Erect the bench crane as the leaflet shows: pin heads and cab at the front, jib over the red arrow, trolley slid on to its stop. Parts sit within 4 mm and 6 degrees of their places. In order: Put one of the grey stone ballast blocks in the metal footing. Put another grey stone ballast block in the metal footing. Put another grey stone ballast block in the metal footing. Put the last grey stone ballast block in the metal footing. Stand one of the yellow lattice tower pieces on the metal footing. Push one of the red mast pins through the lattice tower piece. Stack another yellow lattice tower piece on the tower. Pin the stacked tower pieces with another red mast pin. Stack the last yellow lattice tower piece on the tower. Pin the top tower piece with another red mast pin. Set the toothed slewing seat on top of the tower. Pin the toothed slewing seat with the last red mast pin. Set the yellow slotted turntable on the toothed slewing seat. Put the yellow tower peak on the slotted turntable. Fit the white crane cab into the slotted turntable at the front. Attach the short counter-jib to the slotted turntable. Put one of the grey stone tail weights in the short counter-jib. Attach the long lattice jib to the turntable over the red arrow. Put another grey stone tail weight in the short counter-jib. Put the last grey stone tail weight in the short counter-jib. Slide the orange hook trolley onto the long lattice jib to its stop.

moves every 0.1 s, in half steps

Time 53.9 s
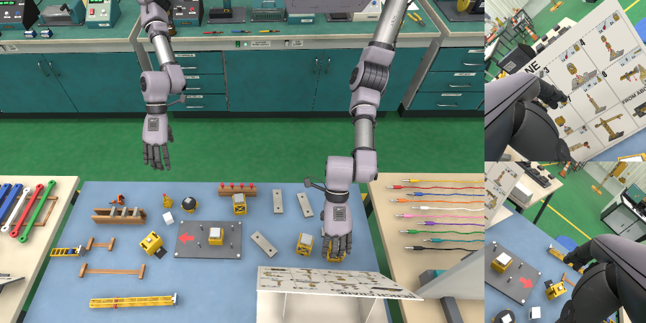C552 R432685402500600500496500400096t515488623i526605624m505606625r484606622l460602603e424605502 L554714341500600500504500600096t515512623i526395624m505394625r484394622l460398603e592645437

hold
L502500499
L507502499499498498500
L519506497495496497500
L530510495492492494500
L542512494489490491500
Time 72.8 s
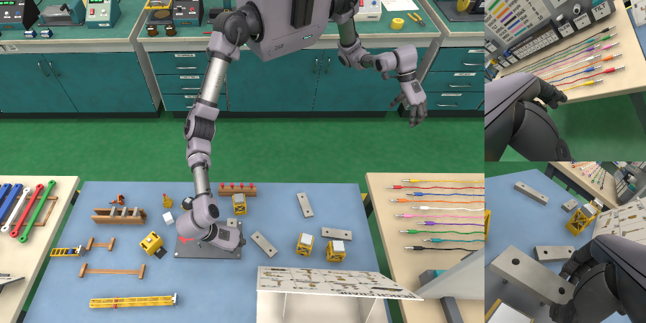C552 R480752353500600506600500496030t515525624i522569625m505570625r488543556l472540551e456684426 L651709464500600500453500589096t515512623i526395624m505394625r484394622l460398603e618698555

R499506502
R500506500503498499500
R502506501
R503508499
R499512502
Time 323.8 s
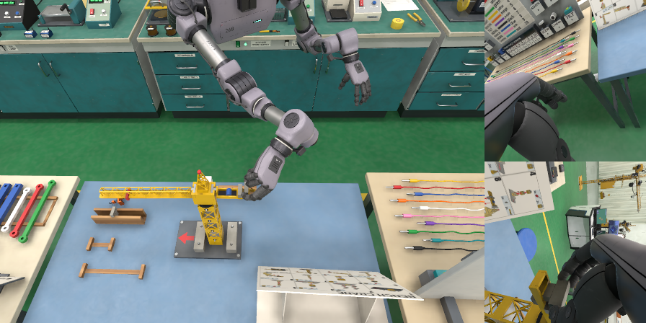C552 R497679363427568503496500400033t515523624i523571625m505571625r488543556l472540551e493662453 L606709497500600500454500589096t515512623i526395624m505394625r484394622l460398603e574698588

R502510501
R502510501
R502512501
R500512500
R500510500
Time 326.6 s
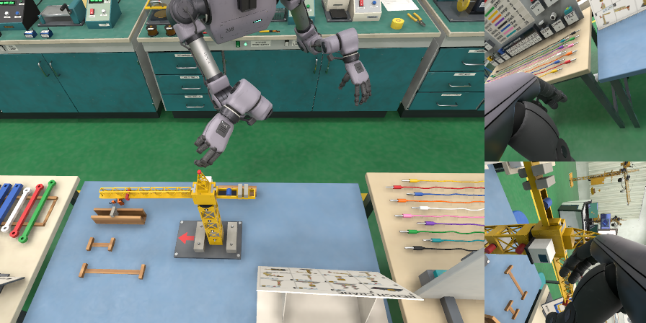C552 R459676392428569498495493400049t515515624i523579625m505579625r489540566l473538559e477692473 L606709497500600500454500589096t515512623i526395624m505394625r484394622l460398603e574698588

R397550514
R400558507
R403564502
R402566499502500501500
R402568497504500502500
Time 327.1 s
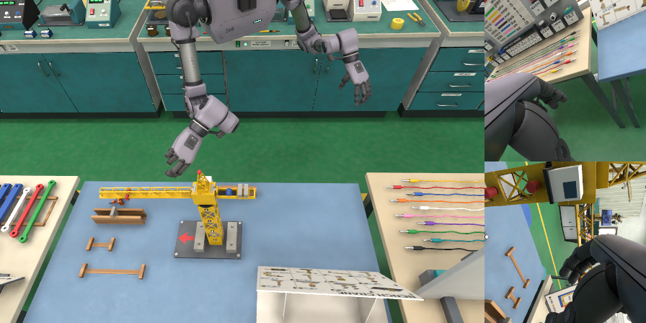C552 R434692393427568499495493400049t515514624i523579625m505579625r489540566l473538560e447702479 L606709497500600500454500589096t515512623i526395624m505394625r484394622l460398603e574698588

R403568495
R402570492502500501500
R402568492502500501500
R403566490502500501500
R402566488502500501500
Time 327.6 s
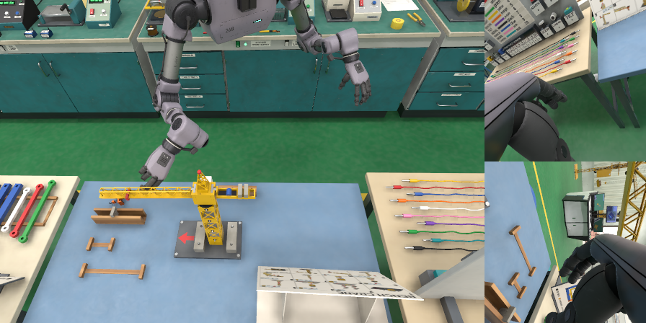C552 R408709391426567501495495400049t515514624i523579625m505579625r489540566l473538560e414699485 L606709497500600500454500589096t515512623i526395624m505394625r484394622l460398603e574698588

R402564488503500499500
R402562488503498499500
R402560488503498499500
R403560490
R400560491501498498500
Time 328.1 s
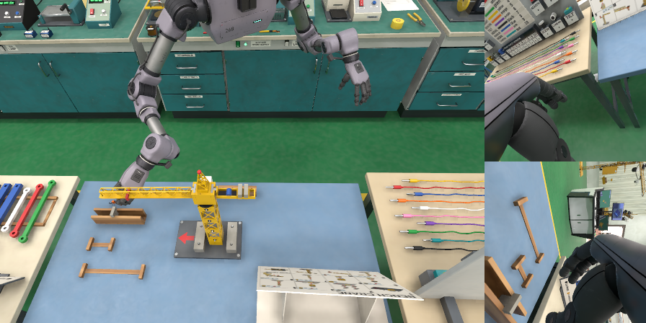C552 R383725389426567502495498400049t515514624i523579625m505579625r489540566l473538560e392688487 L606709497500600500454500589096t515512623i526395624m505394625r484394622l460398603e574698588

R402558492502498496500
R408554493
R420548493503498499500
R440536497503498499500
R460524499
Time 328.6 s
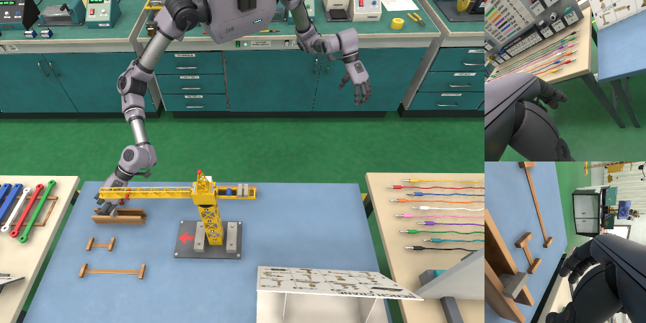C552 R362737387427568503496500400049t515514624i523579625m505579625r489540566l473538560e384681487 L606709497500600500454500589096t515512623i526395624m505394625r484394622l460398603e574698588

R480512498
R494504499
hold
hold
R506514501
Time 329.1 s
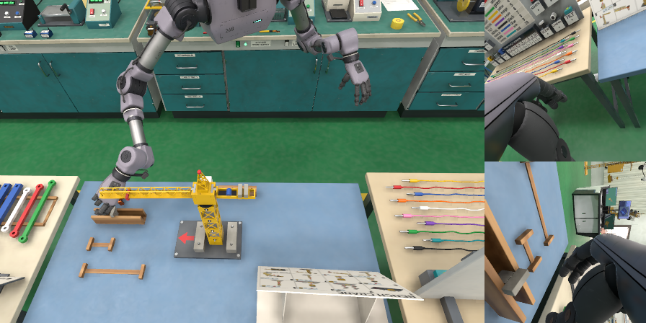C552 R361738387427568503496500400049t515514624i523579625m505579625r489540566l473538560e384681487 L606709497500600500454500589096t515512623i526395624m505394625r484394622l460398603e574698588

R512530500
R518544501500502500500
R518548501
R515548501
R509542500t500502500i500499500m500498500
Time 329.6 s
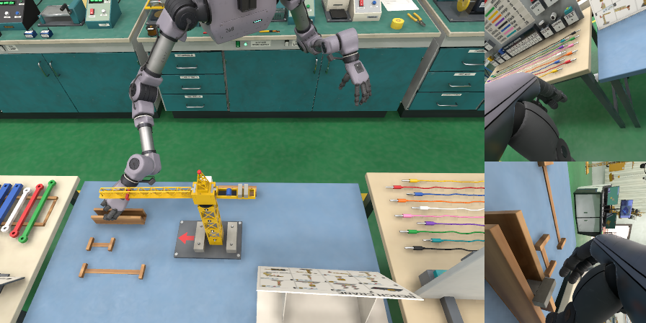C552 R364749387427568504495500400049t515515624i523579625m505579625r489540566l473538560e393689487 L607709497500600500453500589096t515512623i526395624m505394625r484394622l460398603e574699588

R503534499t500505500i500495500m500495500
R500526500t500509500i499492500m500491500
R500514500t500511500i499490500m500490500
Rt500504500i500496500m500495500
Rt501500500i500501500m500499499
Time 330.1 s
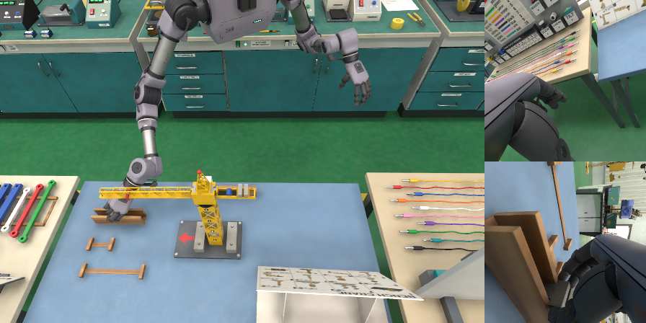C552 R365754387427568503495500400035t515521625i523571625m505571626r489540566l473538560e397691486 L606709497500600500454500589096t515512623i526395624m505394625r484394622l460398603e574698588

Rt501506499i500499500m500497499r500500499l500500499
Rt501512497i500496499m500495498r500500497l500500497
Rt501515497i499493499m500493498
Rt501513497r500500497l500500498
Rt501514497i499493499m500491498r500500497l500500498
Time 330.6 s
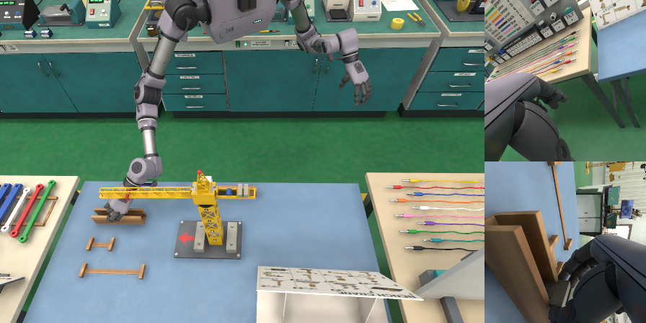C552 R365754387427568503495500400033t515522624i523571625m505571625r489540562l473538556e397691486 L606709497500600500454500589096t515512623i526395624m505394625r484394622l460398603e574698588

R500498500l500500498
R500480500r500500497l500500498
R502458501
R512438500m500492497r500501497l500501498
R527426501499502502500
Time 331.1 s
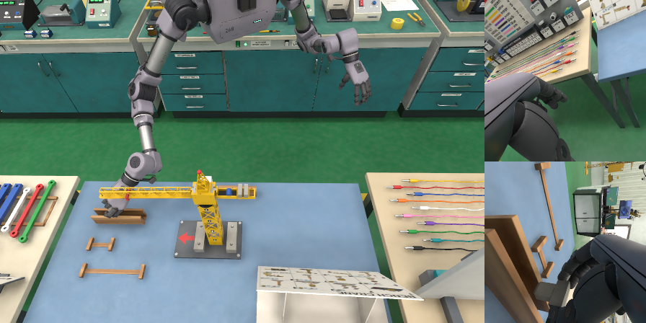C552 R366745387427568503496500400033t515522624i523571625m505570626r488541558l473538553e392688487 L606709497500600500454500589096t515512623i526395624m505394625r484394622l460398603e574698588

R554420502
R578420504498502504500r500501499l500501498
R590426506498502504500
R596430507
R598432508497502501500r500501499l500501499
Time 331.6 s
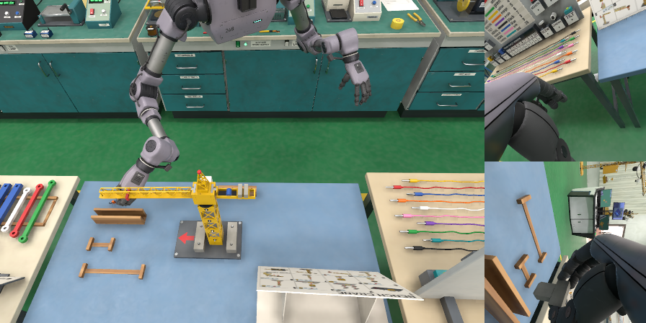C552 R387725389426567502495498400033t515522624i523570625m505570625r488542557l472540551e393689488 L606709497500600500453500589096t515512623i526395624m505394625r484394622l460398603e574699588

R600432509
R602432510499502502500
R597434510499502502500
R595432509497502501500
R593432509497500501500
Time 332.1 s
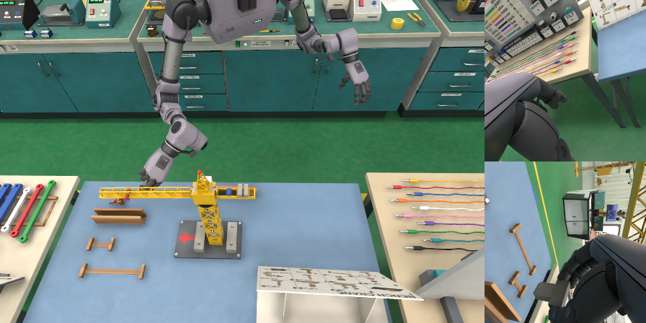C552 R412708391425566501494495400033t515522624i523570625m505570625r488543556l472540551e414699484 L606709497500600500453500589096t515512623i526395624m505394625r484394622l460398603e574699588

R593430509
R594428508
R595428506498502499500
R596430504
R595430501498500499500
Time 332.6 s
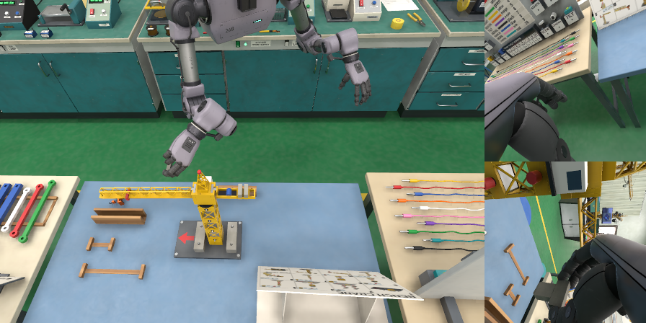C552 R436689393426567500494493400033t515522624i523570625m505570625r488543556l472540551e445702478 L607709497500600500453500589096t515512623i526395624m505394625r484394622l460398603e574699587

R593432500
R598432496
R598438492
R601442482503500499500
R598450474
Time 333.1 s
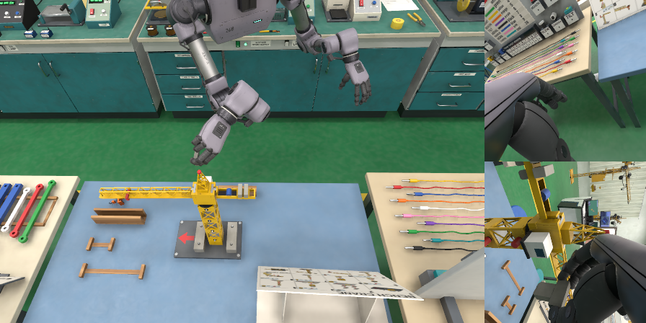C552 R461673390426567501494494400033t515522624i523570625m505570625r488543556l472540551e475692472 L607709497500600500453500589096t515512623i526395624m505394625r484394622l460398603e574699588

R598456462503498499500
R599460451503498499500
R593466441503498499500
R590470435503498499500
R588480430503498499500
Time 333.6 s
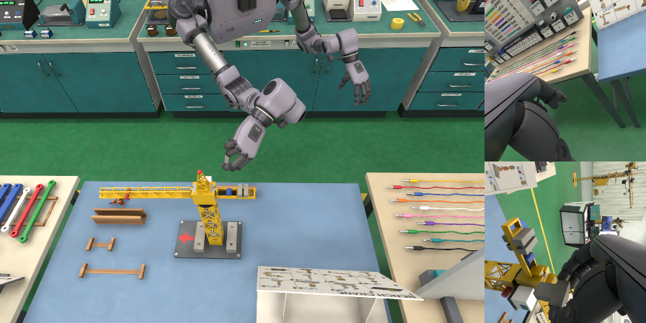C552 R486664376426567502495497400033t515522624i523570625m505570625r488543556l472540551e491674461 L606709497500600500453500589096t515512623i526395624m505394625r484394622l460398603e574699588

R586490426503498499500
R576514432504498497500
R558534443504498497500
R534546466
R512542486
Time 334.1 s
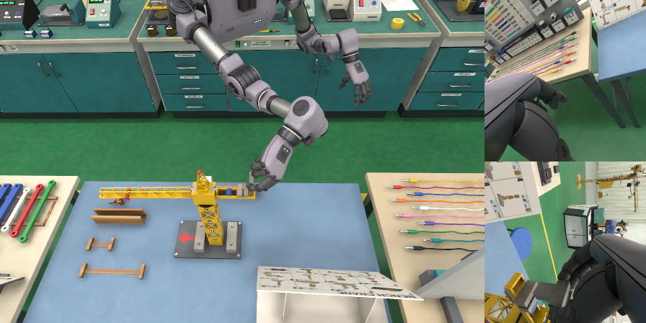C552 R501669362425567503495500400033t515522624i523570625m505570625r488543556l472540551e496654451 L606709497500600500453500589096t515512623i526395624m505394625r484394622l460398603e574699588

R502530496
hold
hold
hold
hold
R500504500501500498500
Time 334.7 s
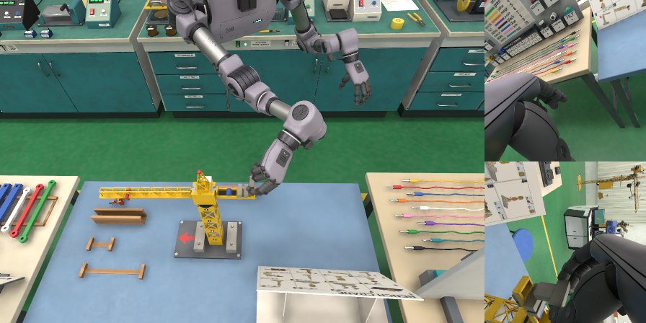C552 R501671362426567503496500400033t515522624i523570625m505570625r488543556l472540551e496655451 L606709497500600500454500589096t515512623i526395624m505394625r484394622l460398603e574698588

R502508501
R501512503501500498500
R501512503501498498500
hold
R502504501
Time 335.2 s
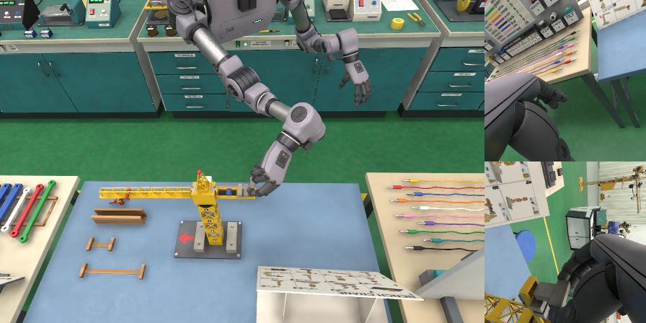C552 R501674363427568503497500400033t515522624i523570625m505570625r488543556l472540551e495657451 L606709497500600500454500589096t515512623i526395624m505394625r484394622l460398603e574698588

R502506501
R500510500
R500510500
R500510500
R500512500
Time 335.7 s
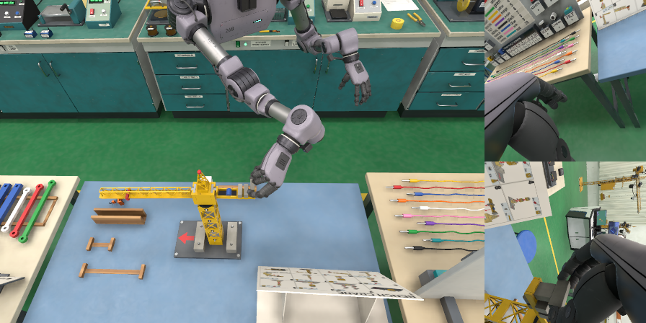C552 R501676363427568503497500400033t515522624i523570625m505570625r488543556l472540551e495658452 L606709497500600500454500589096t515512623i526395624m505394625r484394622l460398603e574698588

R500512500
R500512500
R500512500
R500512500
R500510500
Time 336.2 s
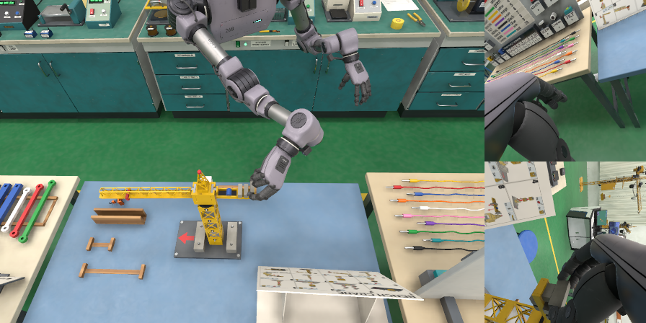C552 R501679363427568503497500400033t515522624i523571625m505570625r488543556l472540551e495659452 L606709497500600500454500589096t515512623i526395624m505394625r484394622l460398603e574698588

R500510500
R500510500
R500510500
R501510498
R501510498
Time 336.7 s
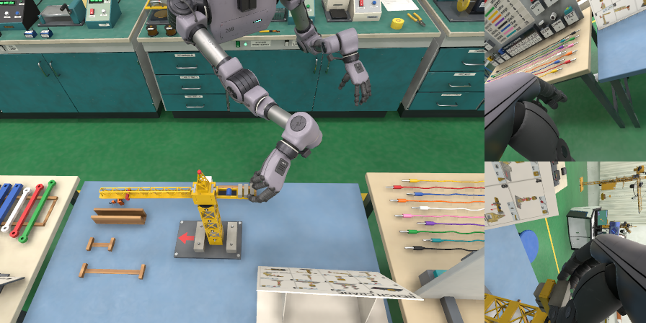C552 R501682362427568503497500400033t515522624i523570625m505570625r488543556l472540551e494659452 L606709497500600500454500589096t515512623i526395624m505394625r484394622l460398603e574698588

R502510501
R502506501
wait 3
Rt501507499i500497499m500496499
R500500500t500501500i500499500m500499500
Rt500499500i500501500m500501500
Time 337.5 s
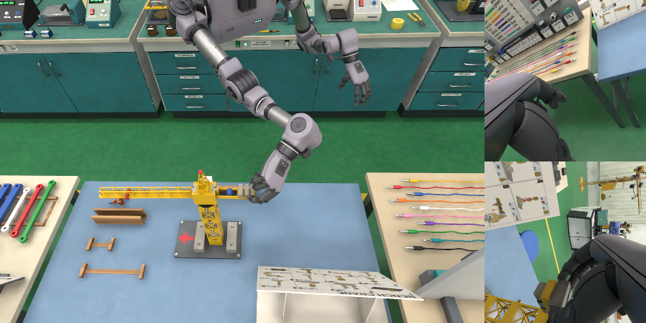C552 R501683362427568503497500400034t515521624i523571625m505570625r488543556l472540551e494660452 L606709497500600500454500589096t515512623i526395624m505394625r484394622l460398603e574698588

Ri500501500
Rt500499500i500501500m500501500
R500496500i500502500m500501500
R500480500t500496500i500505500m500505500
R502462501503498499500t500499500i500502500m500502500r500499503l500499502
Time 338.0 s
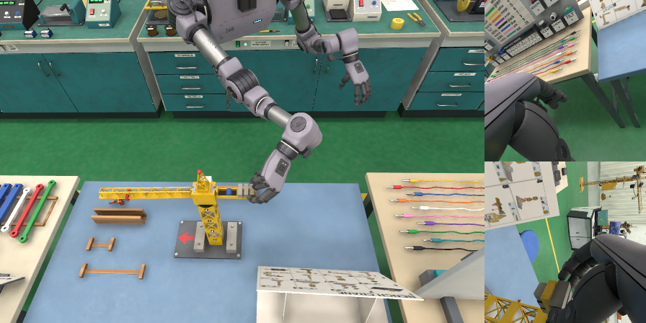C552 R501681363427568503497500400040t514519624i523574625m505573626r488543556l472540551e495659452 L606709497500600500453500589096t515512623i526395624m505394625r484394622l460398603e574698588

R510450503510492503500t500496500i500504500m500504500r500499505l500499504
R516452509517486507500t501496500i500504500m500505500r500498506l501498505
R524466515523480508500r500499505l500498505
R529484522527478508500r500499505l500499504
R528506531529478509500i500501500l500500503
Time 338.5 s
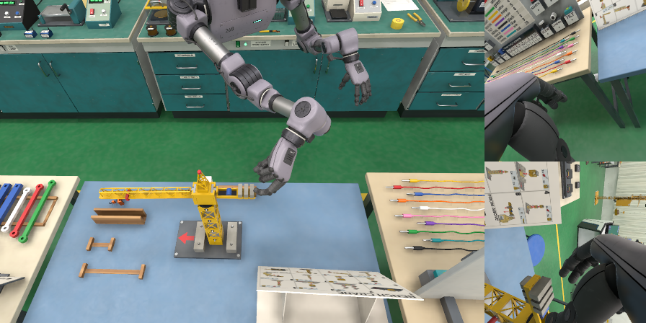C552 R506672365423564503509516402050t515514624i523579625m505580626r489540564l473538557e498654452 L606709497500600500454500589096t515512623i526395624m505394625r484394622l460398603e574698588

R529520539529478509500l500500502
R524536543531478510500
R517540541531480510500
R506546540533480511500
R497546535531480510500
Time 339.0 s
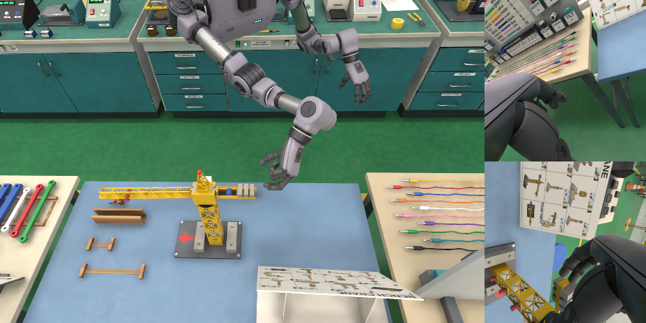C552 R511680376417556504525543413051t515514624i523579625m505580626r489540566l473538559e501658457 L606709497500600500453500589096t515512623i526395624m505394625r484394622l460398603e574698588

R485550533531482510500
R478550531533482511500
R470550529533482511500
R465550527530480512500
R459550525530480512500
